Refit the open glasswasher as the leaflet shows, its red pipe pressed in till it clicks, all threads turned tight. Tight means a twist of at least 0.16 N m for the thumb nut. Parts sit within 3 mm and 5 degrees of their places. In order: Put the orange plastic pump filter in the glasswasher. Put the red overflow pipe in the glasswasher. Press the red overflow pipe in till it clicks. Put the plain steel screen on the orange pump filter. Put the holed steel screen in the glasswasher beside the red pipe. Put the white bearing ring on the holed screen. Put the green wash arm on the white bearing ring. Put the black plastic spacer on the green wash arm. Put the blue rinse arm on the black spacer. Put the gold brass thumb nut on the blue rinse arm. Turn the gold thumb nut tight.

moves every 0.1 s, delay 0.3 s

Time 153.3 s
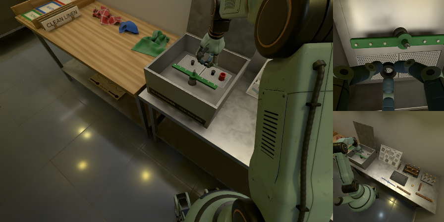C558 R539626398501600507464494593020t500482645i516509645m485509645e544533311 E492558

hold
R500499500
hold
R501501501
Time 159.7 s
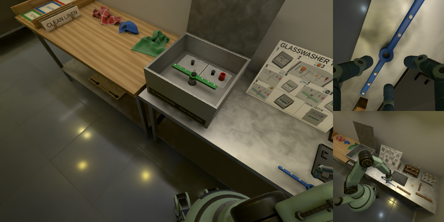C558 R649667271500600500565500576054t500465646i530518646m470518647e607527269 E492558

R499527499
R500523500
R500518500
R500512500
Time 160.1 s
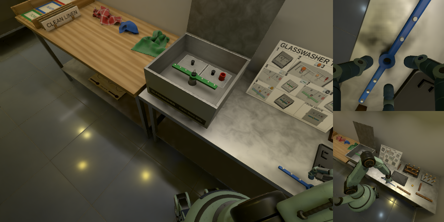C558 R648675271500600500565500576054t500465646i530518646m470518647e612532270 E492558

R500506500
hold
hold
R499500500t500511500i491494500m510494500
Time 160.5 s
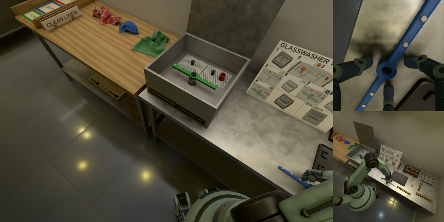C558 R648680271500600500565500576054t500465646i530518646m470517646e615536271 E492558

hold
Rt500511500i491494500m510494500
R500500500t500502500i499499500m501499500
Rt500509496i489494495m511494495
Rt500517492i479488489m521488488
